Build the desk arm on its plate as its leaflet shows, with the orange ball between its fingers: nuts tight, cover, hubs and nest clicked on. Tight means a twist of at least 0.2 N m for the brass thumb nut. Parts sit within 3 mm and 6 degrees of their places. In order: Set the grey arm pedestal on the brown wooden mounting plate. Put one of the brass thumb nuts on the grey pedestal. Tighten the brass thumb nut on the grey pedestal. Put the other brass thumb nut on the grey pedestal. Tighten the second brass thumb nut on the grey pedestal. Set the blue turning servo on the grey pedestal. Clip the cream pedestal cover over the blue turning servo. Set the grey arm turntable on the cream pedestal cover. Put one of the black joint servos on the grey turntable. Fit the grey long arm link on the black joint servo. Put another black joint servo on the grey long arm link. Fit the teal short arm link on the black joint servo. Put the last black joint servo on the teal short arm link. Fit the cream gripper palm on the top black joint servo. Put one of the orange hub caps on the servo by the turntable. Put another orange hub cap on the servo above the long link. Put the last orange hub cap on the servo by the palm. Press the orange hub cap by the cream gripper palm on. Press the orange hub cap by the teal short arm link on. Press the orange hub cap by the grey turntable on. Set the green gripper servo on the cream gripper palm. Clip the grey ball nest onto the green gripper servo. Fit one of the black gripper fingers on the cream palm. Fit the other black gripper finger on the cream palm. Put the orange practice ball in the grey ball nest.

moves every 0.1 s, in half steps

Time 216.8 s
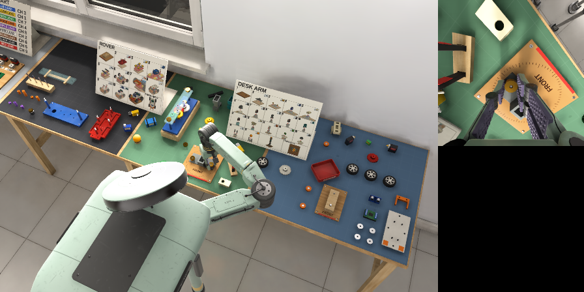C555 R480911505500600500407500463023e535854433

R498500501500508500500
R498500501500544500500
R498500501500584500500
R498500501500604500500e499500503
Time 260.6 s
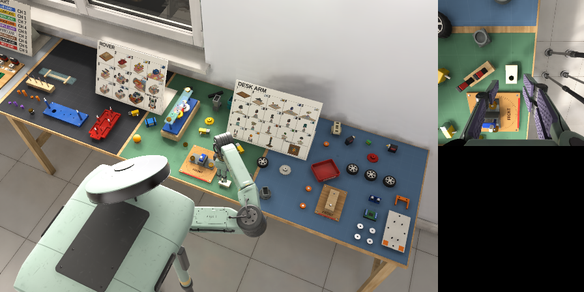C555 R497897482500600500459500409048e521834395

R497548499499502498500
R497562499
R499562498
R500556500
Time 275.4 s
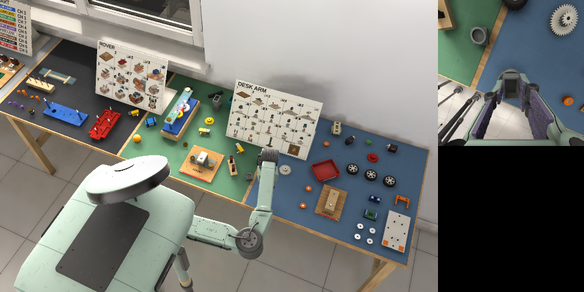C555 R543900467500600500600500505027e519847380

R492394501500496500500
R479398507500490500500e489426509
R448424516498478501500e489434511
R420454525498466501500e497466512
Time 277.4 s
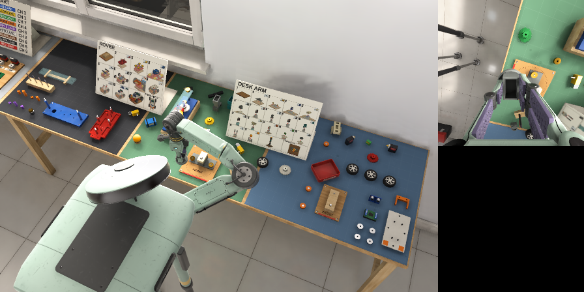C555 R446877495501600500508500600027e516827441

R397502529500456500500e451494605
R395500529501456502500
R396500531501456502500
R396500531501456502500
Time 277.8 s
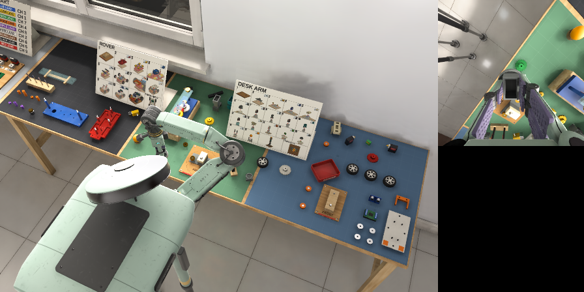C555 R423877502501600500475500597027e504826463

R394500532501454502500
R396500531501456502500
R398500530501458502500
R397500529501456502500
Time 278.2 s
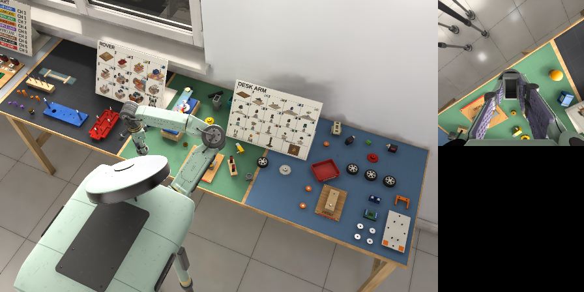C555 R400877508501600499444501583027e485826482

R393500530503454501500
R396500531503456501500
R399500532501456502500
R402500531501458502500
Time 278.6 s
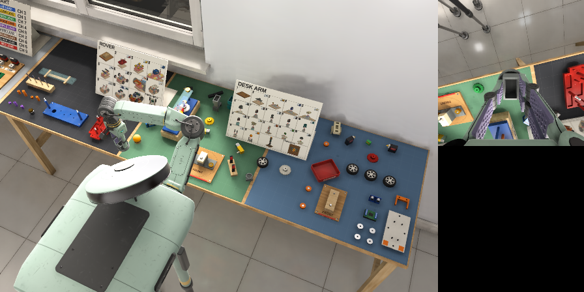C555 R377877515501600499419501559027e463828494

R420500525501466502500
R442500518503476501500
R470500511503486501500
hold
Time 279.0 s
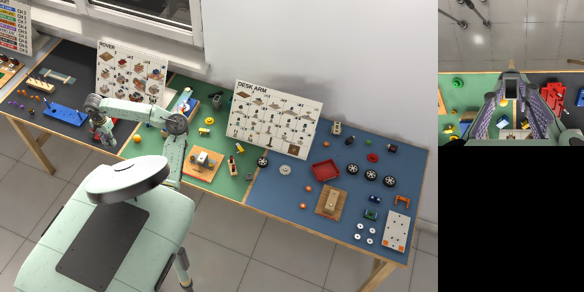C555 R363877519501600500409501542027e450829498

hold
hold
hold
hold
B500499500
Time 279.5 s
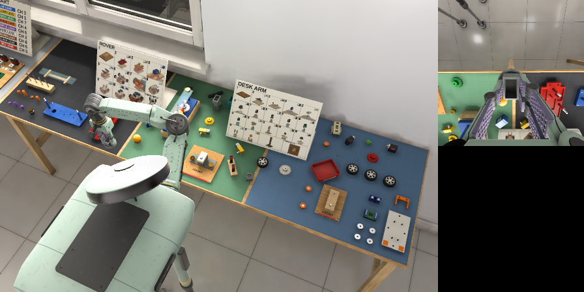C555 R363877519500600500409500542027e450829498

B501496500
B503492500
B505488500
B506484500
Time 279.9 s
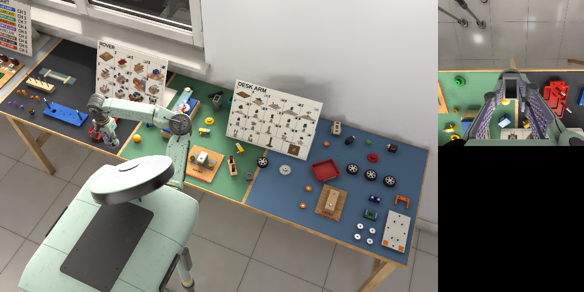C555 R368877519500600500409500542027e454829497

B507480500
B508475500
B509472500
B511470500
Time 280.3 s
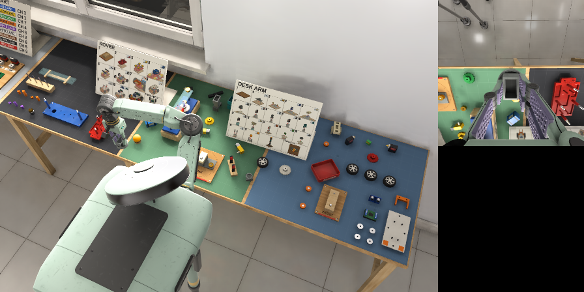C555 R380877517500600500409500542027e464829496

B512468500
B512465500
B513462500
B514460500
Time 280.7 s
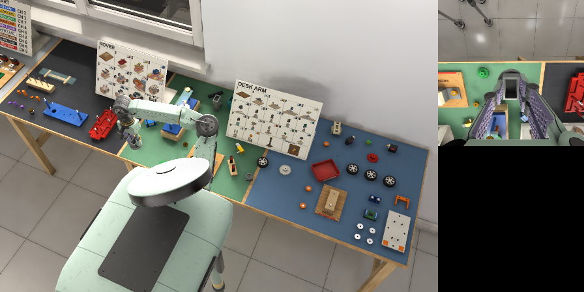C555 R396877516500600500409500542027e481829495

B514459500
B515457500
B515457500
B516456500
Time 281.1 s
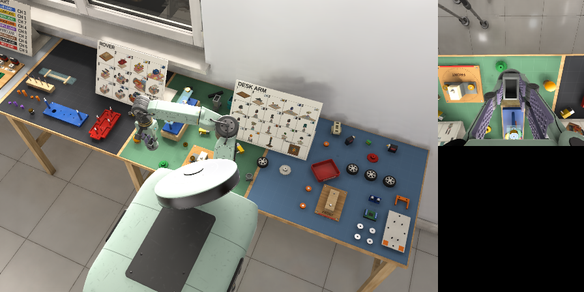C555 R416877514500600500409500542027e500829493

B515456500
B515457500
B515458500
B514459500
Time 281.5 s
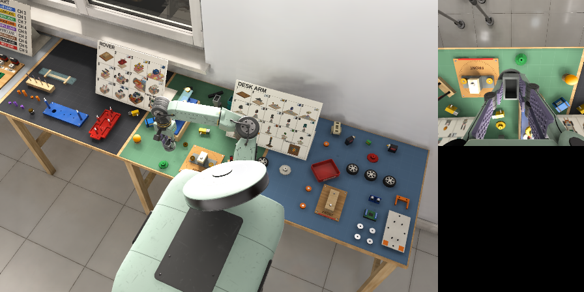C555 R436877513500600500409500542027e520829492

B513461500
B513462500
B512466500
B512467500
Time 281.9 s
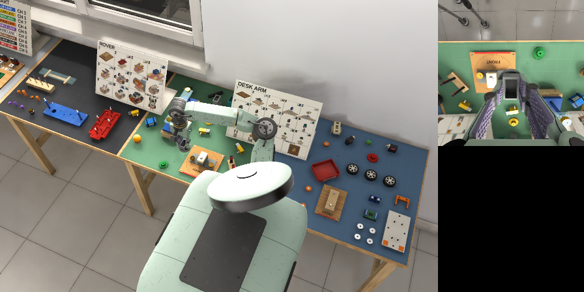C555 R453877511500600500409500542027e538829490

B510471500
B509475500
B508478500
B507481500
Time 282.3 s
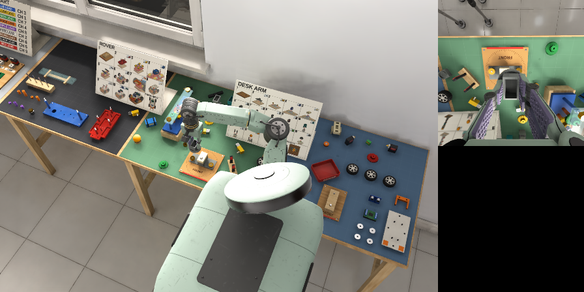C555 R464877510500600500409500542027e550829489

B505485500
B503489500
B502493500
hold
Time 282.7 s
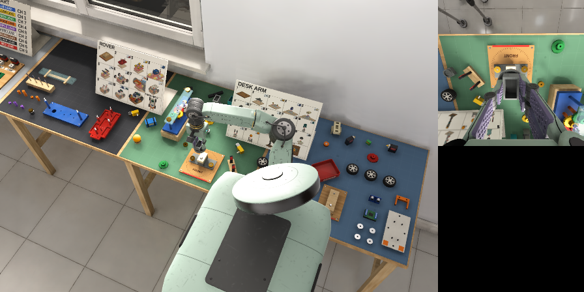C555 R469877510500600500409500542027e556829489

hold
hold
hold
hold
hold
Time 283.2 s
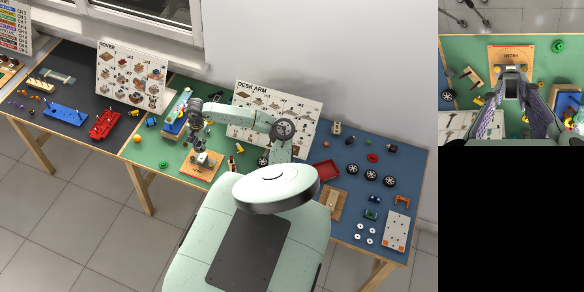C555 R469877510500600500409500542027e555829489

R500518500
R502536499
R503550501
R501554502
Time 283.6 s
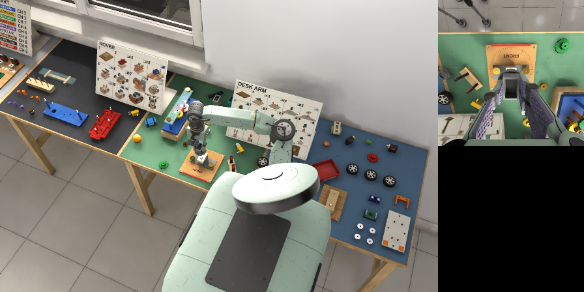C555 R469884510500600500409500542027e556832490

R500548500
R500536500
R502520499
hold
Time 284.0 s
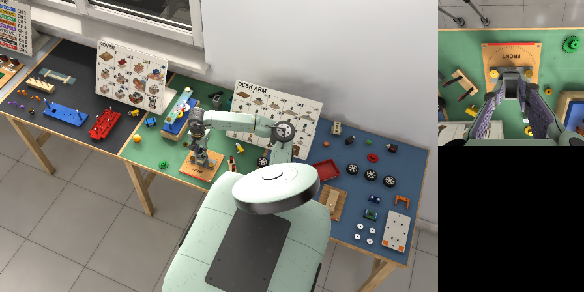C555 R469892510500600500409500542027e557836490

hold
hold
hold
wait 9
R499508503501500502500
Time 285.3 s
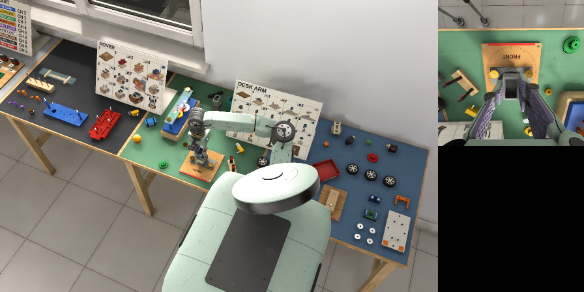C555 R469892510500600500409500542027e557836490

R499514503
R501518502
R501518502500498500500
R500520500
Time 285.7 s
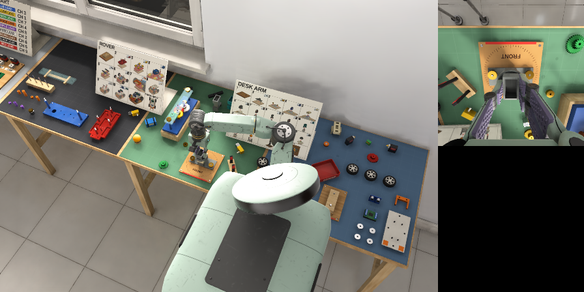C555 R469896511499600500409499541027e558838491

R499520498
hold
hold
hold
R500502500500500500512
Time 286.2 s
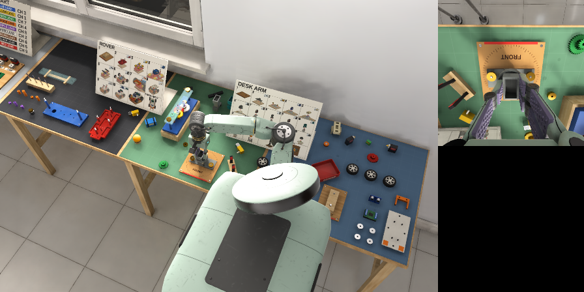C555 R469898510499600501409499541027e558839491

hold
hold
hold
hold
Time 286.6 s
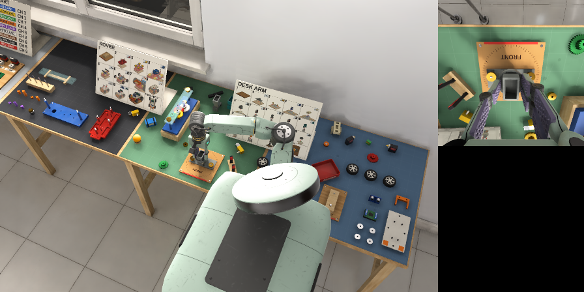C555 R469899510499600501409499541039e558839491

hold
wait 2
R500472500
R504444498500502500500
R518426492500512500500
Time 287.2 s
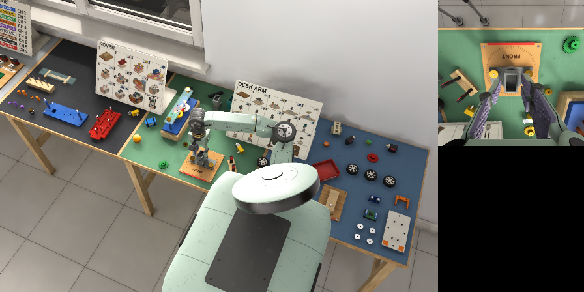C555 R470891510499600501410499543039e558837490

R540426483500524500500
R569448473500538500500
R589478464498550501500
R598496459498556501500
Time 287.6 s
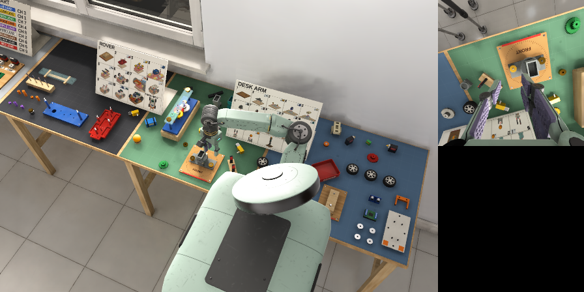C555 R485882504499600501427498568039e571829484

R598500459497556499500
R598502459497556499500
R599502458497556499500
R600502460497558499500
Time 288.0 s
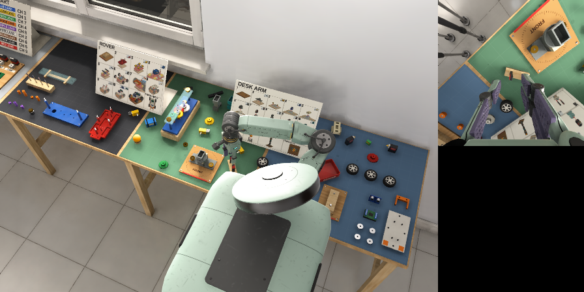C555 R507882494499600501461499592039e592826472

R599500462497558499500
R601502466497558499500
R603502471497558499500
R605502477497558499500
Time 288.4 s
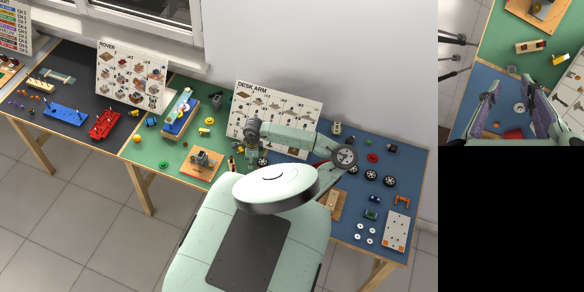C555 R529882488499600501504499600039e609824453

R606500483499558498497
R603500491500556500500
R604502495498558501500
R608502500497558499500
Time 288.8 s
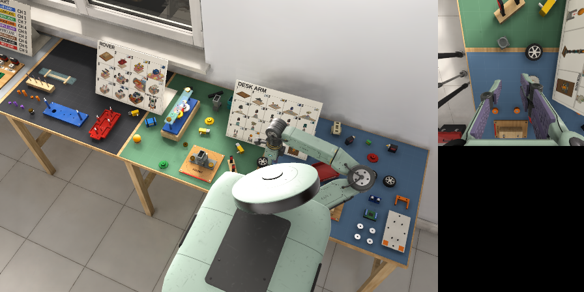C555 R551882486499600501546500589036e621825430

R607502507499558498500
R608500513499558498500
R606500518499556498500
R601500522499556498500
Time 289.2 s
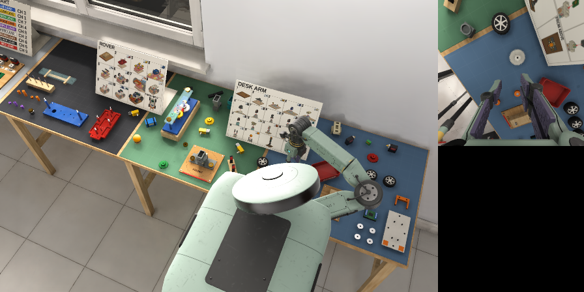C555 R575882488499600500579500561036e625825414

R601502529500558500500
R601500533500558500500
R596500537499556498500
R595500544501556497500
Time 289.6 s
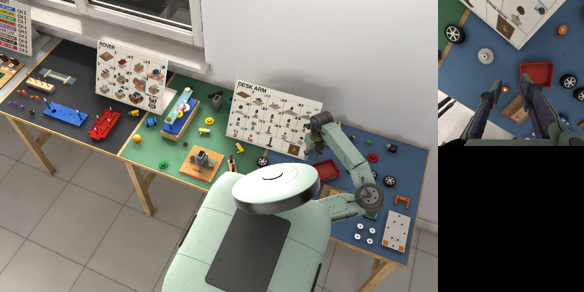C555 R596882496499600499598501522036e625825410

R593500550501556497500
R591500555499558498500
R584502560499556498500
R584502564501556497500
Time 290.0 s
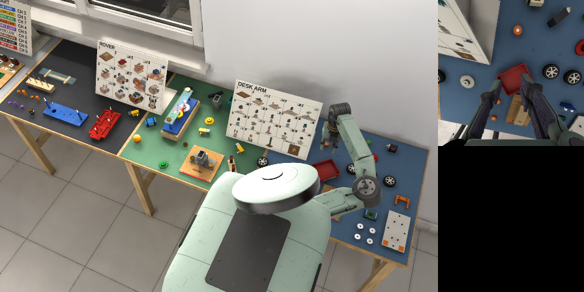C555 R616882508499600499598501478036e624824417

R581500568502556499500
R578500571502554499500
R581500572501556497500
R580500570501556497500
